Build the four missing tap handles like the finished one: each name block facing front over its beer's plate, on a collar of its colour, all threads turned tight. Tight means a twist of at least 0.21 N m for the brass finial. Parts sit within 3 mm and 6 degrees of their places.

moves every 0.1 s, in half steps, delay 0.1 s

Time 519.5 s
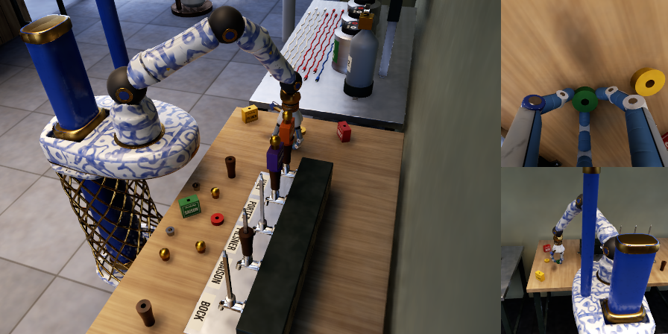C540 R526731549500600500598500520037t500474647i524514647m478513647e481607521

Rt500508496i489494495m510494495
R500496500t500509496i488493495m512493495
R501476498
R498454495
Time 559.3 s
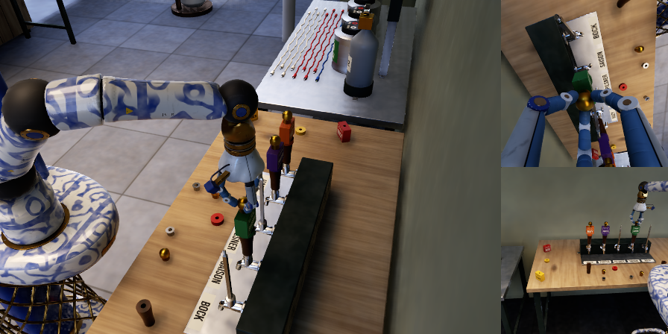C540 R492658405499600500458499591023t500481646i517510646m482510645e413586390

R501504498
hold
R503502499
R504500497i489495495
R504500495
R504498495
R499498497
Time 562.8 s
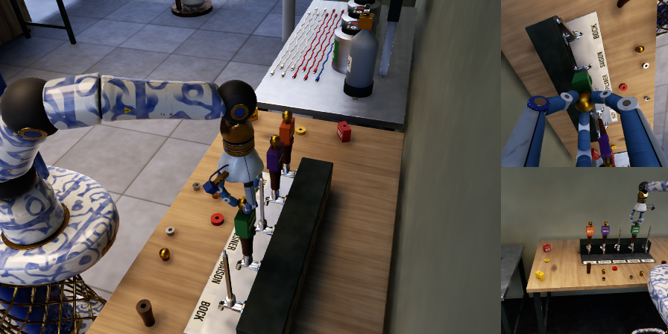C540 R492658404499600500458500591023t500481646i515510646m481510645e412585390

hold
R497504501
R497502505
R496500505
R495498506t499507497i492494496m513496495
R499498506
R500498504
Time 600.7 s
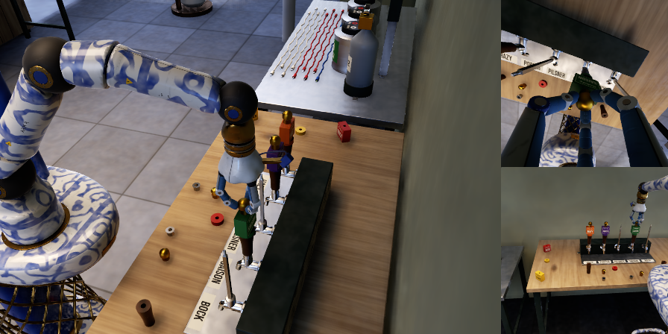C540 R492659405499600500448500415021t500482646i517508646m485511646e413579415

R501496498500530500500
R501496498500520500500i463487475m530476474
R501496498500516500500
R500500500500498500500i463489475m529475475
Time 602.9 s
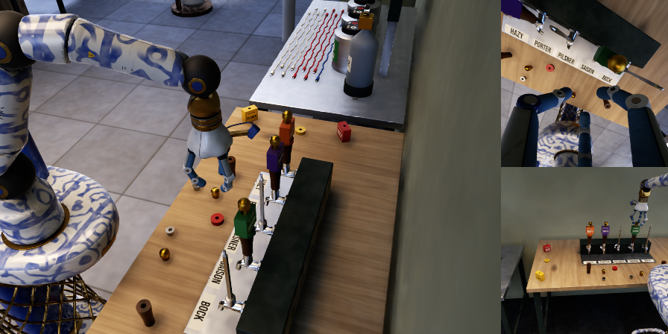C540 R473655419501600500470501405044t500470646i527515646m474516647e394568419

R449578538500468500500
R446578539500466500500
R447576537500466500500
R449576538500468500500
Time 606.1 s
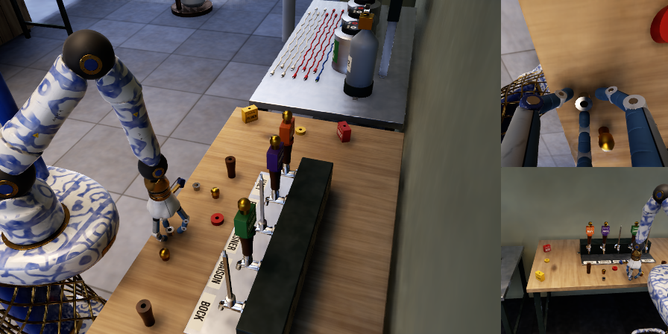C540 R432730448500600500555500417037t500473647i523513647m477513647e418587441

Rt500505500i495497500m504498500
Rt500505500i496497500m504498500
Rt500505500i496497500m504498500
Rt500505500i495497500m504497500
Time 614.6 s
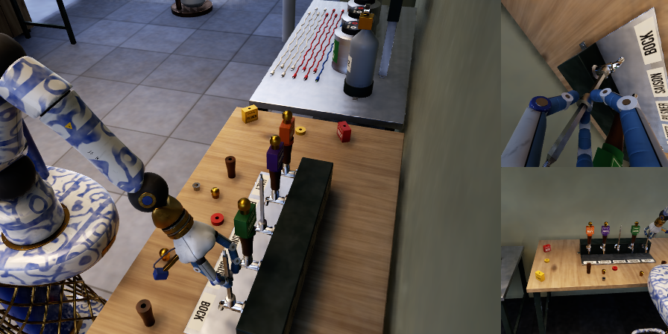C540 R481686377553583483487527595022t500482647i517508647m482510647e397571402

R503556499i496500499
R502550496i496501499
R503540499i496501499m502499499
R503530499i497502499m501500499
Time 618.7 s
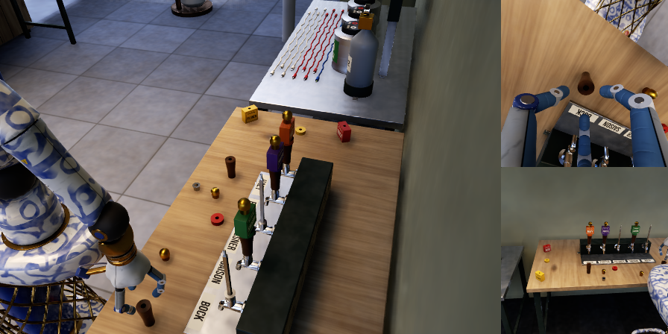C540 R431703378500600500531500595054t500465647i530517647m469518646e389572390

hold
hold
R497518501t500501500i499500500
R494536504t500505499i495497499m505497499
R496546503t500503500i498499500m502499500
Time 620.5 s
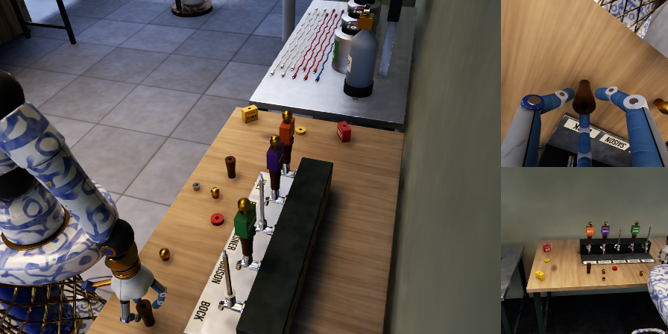C540 R430716379500600500531500595036t500475647i523513647m476514646e399578386

Rt500505500i496498500m503498500
Rt500505500i496498500m503498500
Rt500502499i499499499m501499499
Rt500504498i495497498m505497498
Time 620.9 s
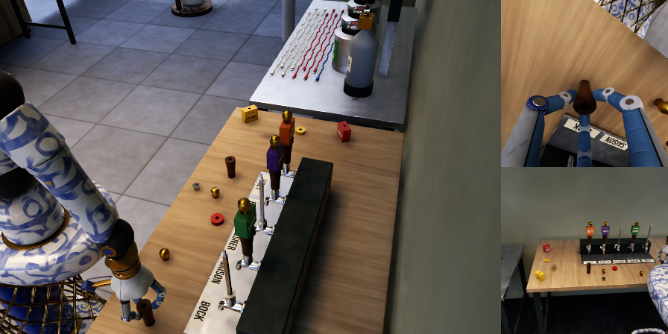C540 R430716379500600500531500595030t500479647i520511647m478513647e399578386

Rt500507496i491494495m510494496
Rt500509496i489494495m511493495
R501488498
R503470499
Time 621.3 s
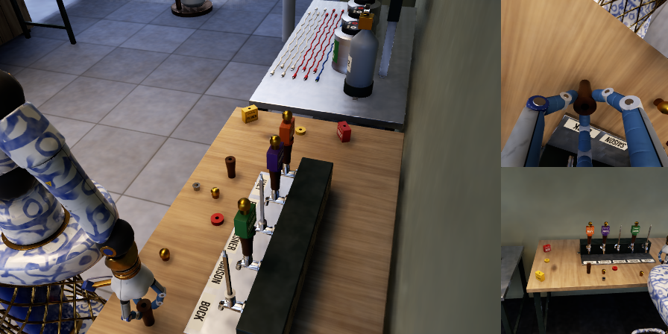C540 R430716379500600500531500595028t500480646i519510646m479512646e399578386

R509448500
R524426500
R538416500
R547416500
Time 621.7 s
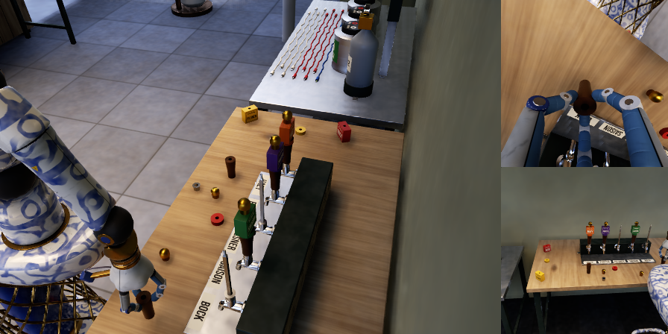C540 R432705379500600500531500595028t500480646i519510646m479512646e391573389

R551416500
R552416498
R552414498
R551416500
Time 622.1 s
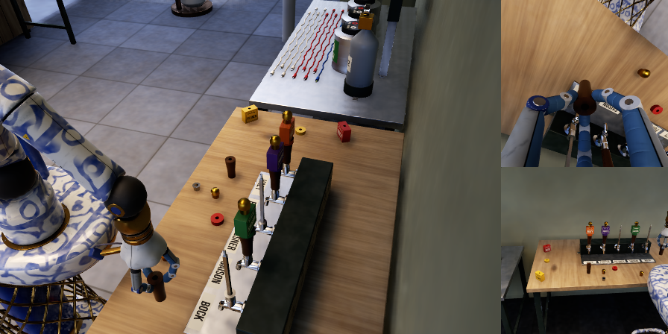C540 R445684378500600499531501595028t500480646i519510646m479512646e385568396

R551416500
R552416498
R552416498
R552416498
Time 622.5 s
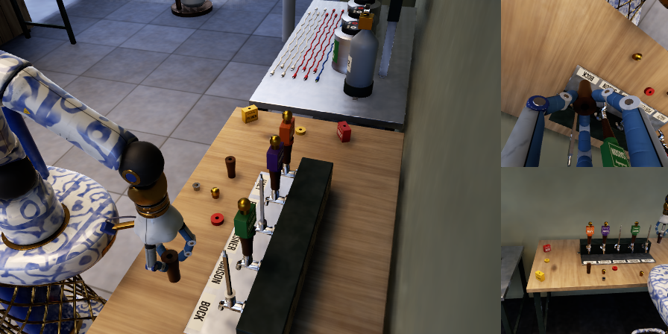C540 R455667378500600499531501595028t500480646i519510646m479512646e385568398

R554418499
R556422498
R563428497
R571442496503500499500
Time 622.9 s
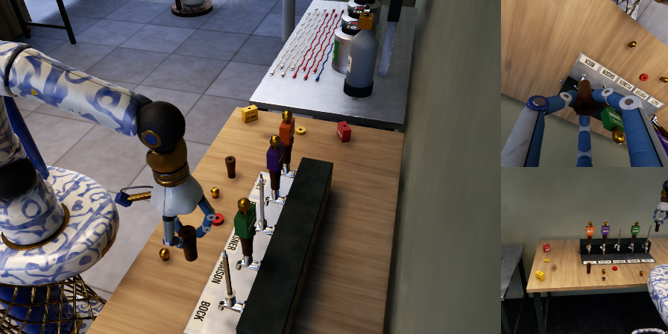C540 R466649378500600499531501595028t500480646i519510646m479512646e389569397

R569460495
R555480495500500500500
R537492497
hold
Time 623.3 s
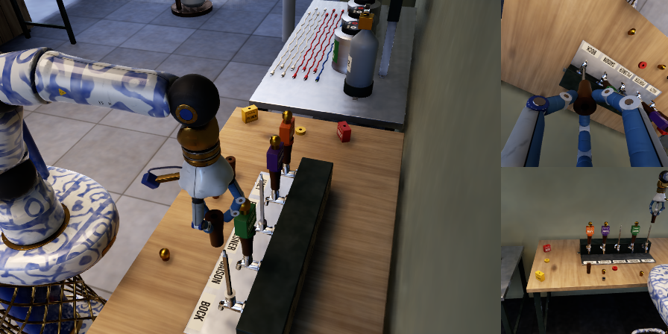C540 R480639377500600500531500595028t500480646i519510646m479512646e401576393

hold
R500500500
hold
hold
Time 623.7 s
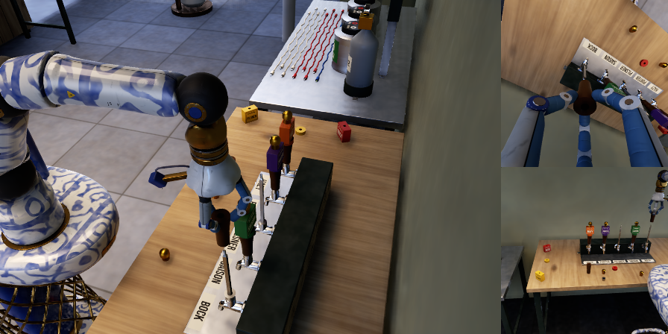C540 R482639377500600500531500595028t500480646i519510646m479512646e402577392

hold
R498514499
R499528497i490496496m511494495
R501532498
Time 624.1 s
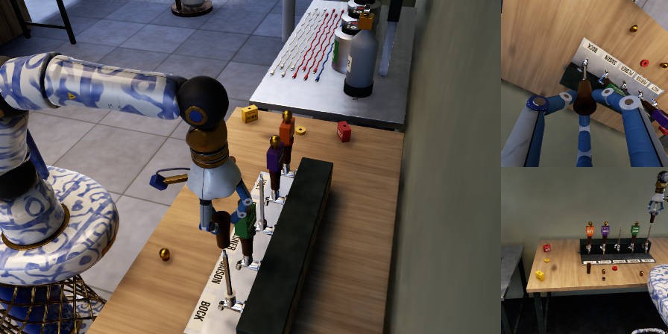C540 R482642377500600500531500595028t500480646i519510646m479512646e402577392

R500530500
R500526500
R500526500
R500530500
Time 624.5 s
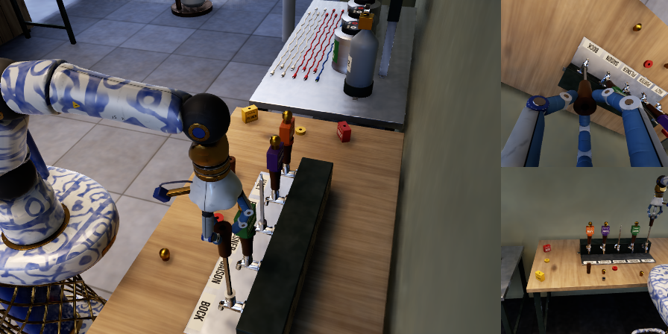C540 R482648377500600500531500595028t500480646i518511646m479512646e403578392

R500534500
R498542499
R498550499
R498562499
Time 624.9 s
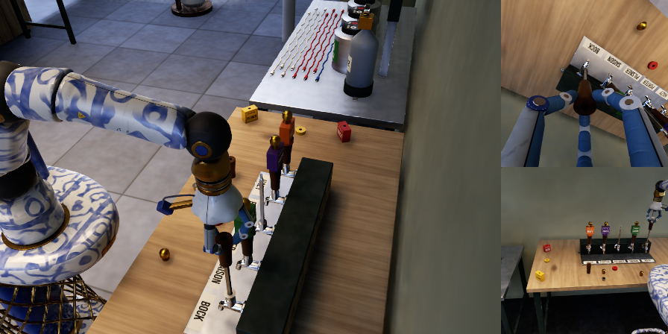C540 R482657377500600500531500595028t500480646i518511646m479512646e403578391

R500570500
R502574501
R502576501
R502564501
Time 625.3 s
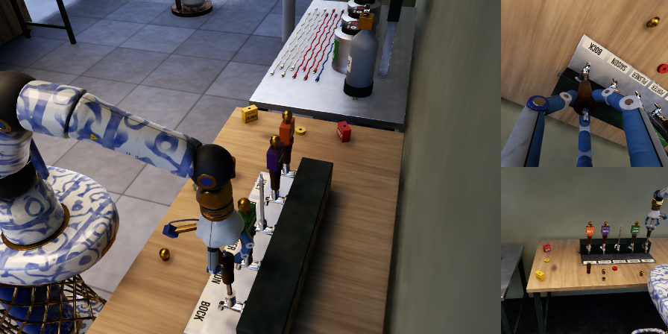C540 R482675377500600500531500595028t500480646i519510646m479512646e407582388

R500548500
R500532500
R502522501t500506498i492497497m508495497
R502510501t500502499i497499499m503498499
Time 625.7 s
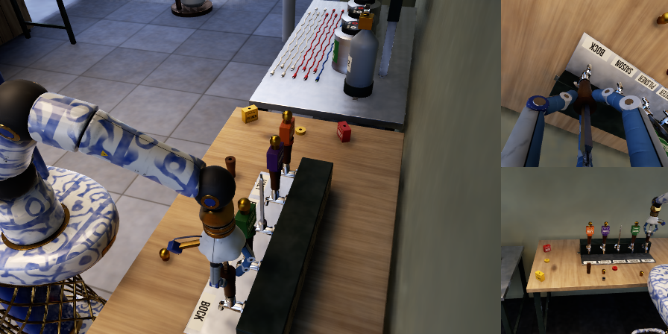C540 R482683377500600500531500595028t500480646i519510646m479512646e409584387

Rt500499500i501500500m499500500
R500500500t500499500i501501500m499501500
Rt500499500i501501500m498501500
Rt500498500i502502500m498501500
Rt500493500i504503500m496502500
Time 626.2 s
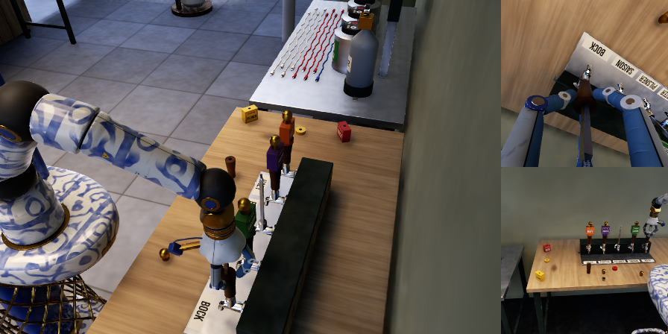C540 R482684377500600500531500595032t500478647i521511646m478513646e410585387

hold
Ri503502500
Rm500500501
hold
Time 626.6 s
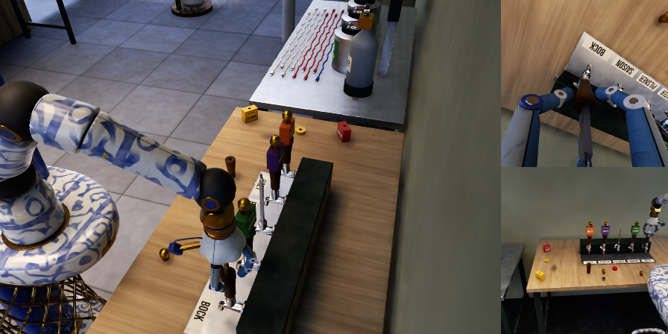C540 R482684377500600500531500595042t500471647i525514646m474515646e410585387

Ri500501500
hold
hold
Rt500497500i503502500m497501500
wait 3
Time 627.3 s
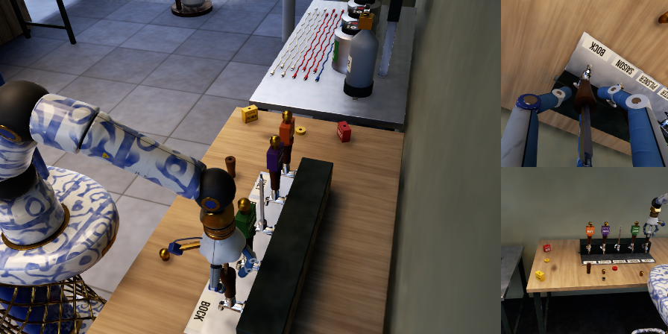C540 R482684377500600500531500595047t500469647i527516647m473516647e410585387

R500488500t500495500i504502500m496503500
R500468500t500494500i505503500m495503500
R500442500
R500418500
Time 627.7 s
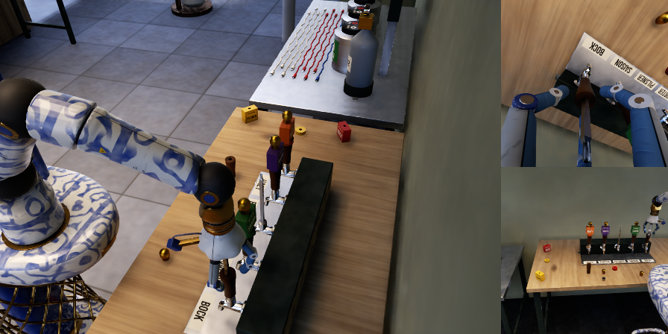C540 R482679377500600500531500595056t500464647i531518647m469518647e408584387

R498406504
R497404512
R493412534
R488432563
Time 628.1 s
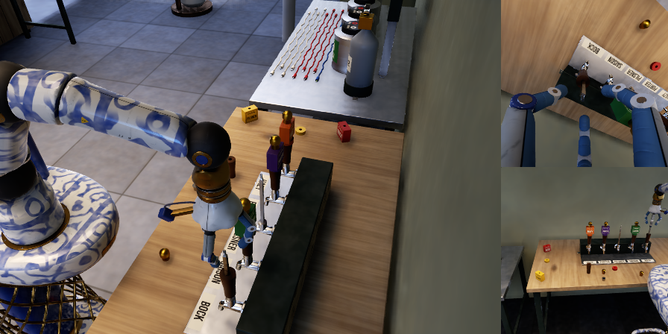C540 R482658379500600500531500595059t500462647i533519647m467519647e404579391

R482452585
R483466593
R482484595
R482506595
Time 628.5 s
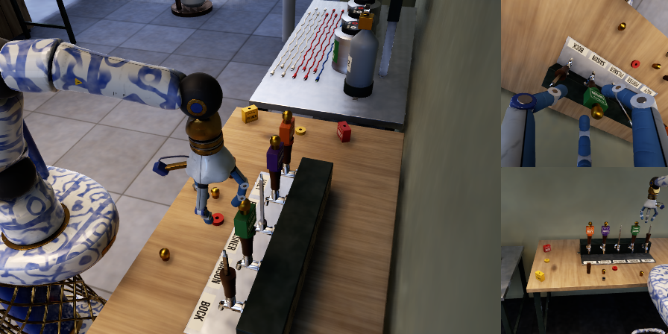C540 R478648397500600500531500595059t500462647i533519647m467519647e398573399

R482530591
R485554579
R487570569
R488578563e521510503
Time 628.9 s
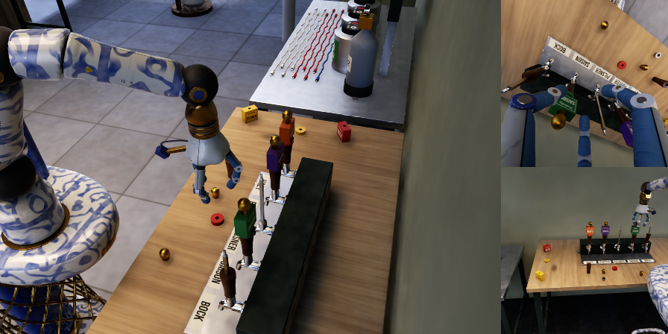C540 R474657416500600499531500595059t500462647i533519647m467519647e397570406

R490578559
R490580559
R488580558
R488580558
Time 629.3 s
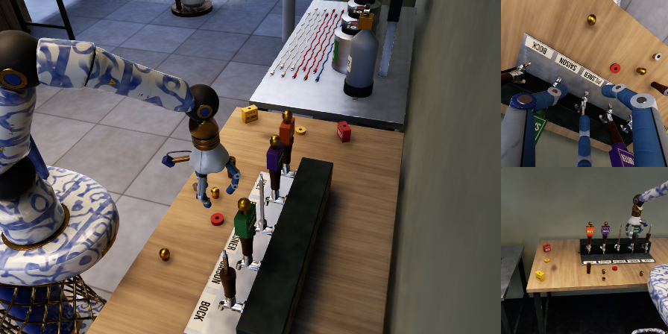C540 R472675430500600500531500595059t500462647i533519647m467519647e403573407

R488580558
R488580558
R490580559
R490580559
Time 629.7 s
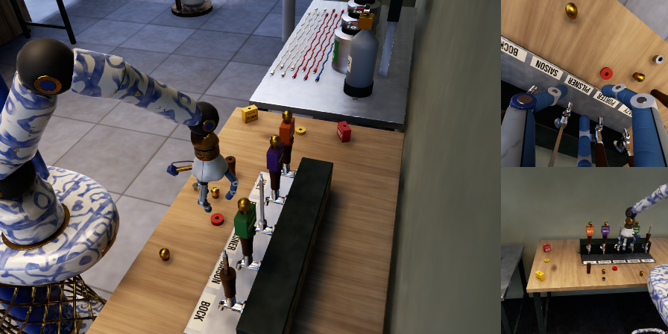C540 R469693443500600500531500595060t500462647i533519647m467519647e412579412

R488580558
R489578557
R490566549
R492548536
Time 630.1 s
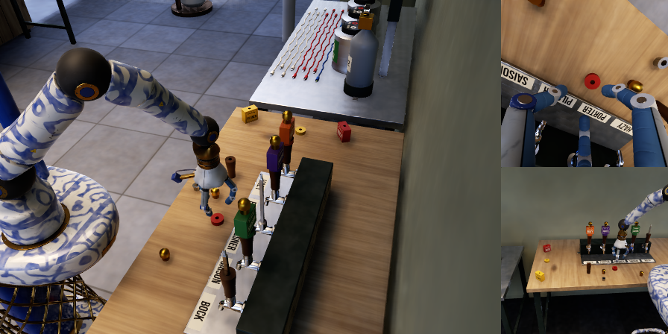C540 R467713457500600500531501595060t500462647i533519647m467519647e424589423

R494528522
R498510508
R500502500500502500500
hold
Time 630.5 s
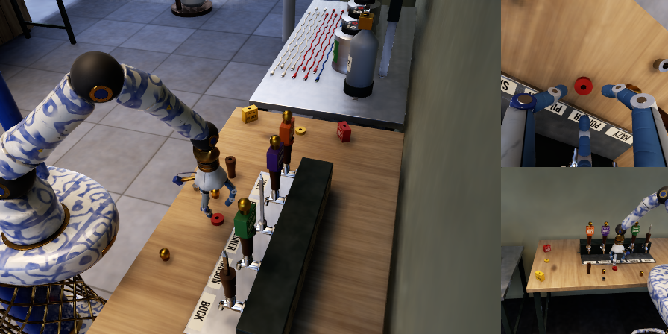C540 R466716460500600500531500595060t500462647i533519647m467519647e426592425

hold
hold
R501518498t500502500i498499500m503499500
R502538496t500505499i494496499m507496498
R503550499t500501500i499499500m502499500
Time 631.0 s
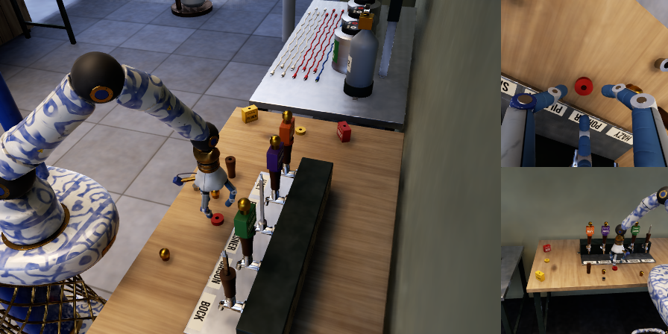C540 R466718459500600500531500595059t500463647i532519647m468519647e426593426

R501550498t500505499i495497499m506497499
R500540500t500499500i501501500m498501500
R500526500m498501500
R498512499
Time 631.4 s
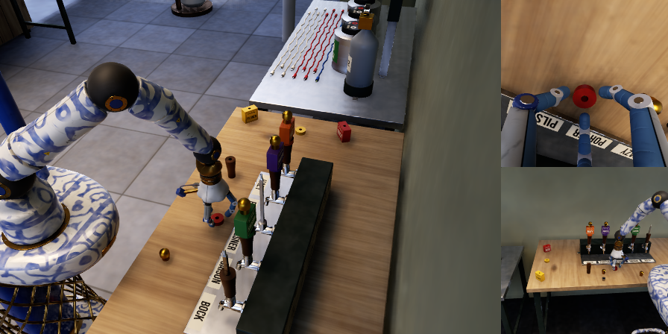C540 R466729459500600500531500595049t500467646i528516646m473516646e431599428

hold
R500500500
hold
Rt500502500i499499500m502499500
Rt500504500i497498500m504498500
hold
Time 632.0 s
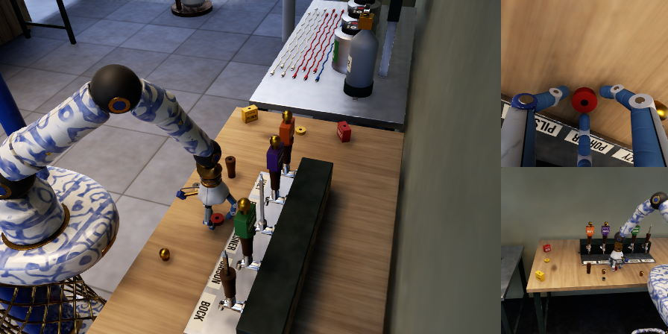C540 R466730459500600500531500595054t500465646i530518646m470518646e432600429

Rt500504500i497498500m504498500
Rt500504500i497498500m504498500
Rt500504500i497498500m503498500
Rt500504500i497498500m503498500
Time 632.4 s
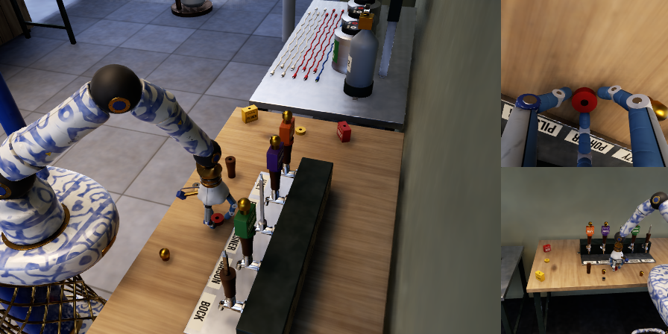C540 R466730459500600500531500595044t500470646i526515646m475515646e432600429

Rt500504500i497498500m503498500
Rt500504500i497498500m504498500
Rt500499500i497498500m499500500
Rt500502499m503498499
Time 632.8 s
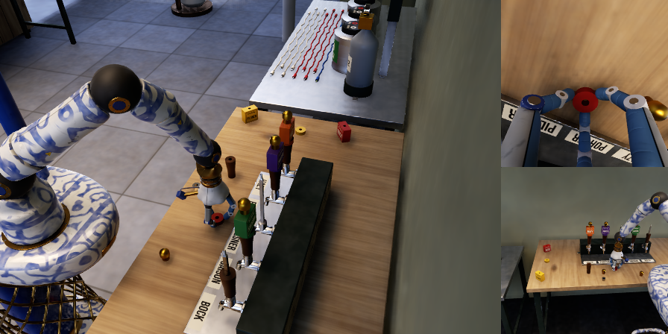C540 R466730459500600500531500595037t500474647i524514646m477514647e432600429

Rt500505498i493496497m507495497
Rt500508498i492496497m510494496
Rt500506498i494497497m508496497
R500496500
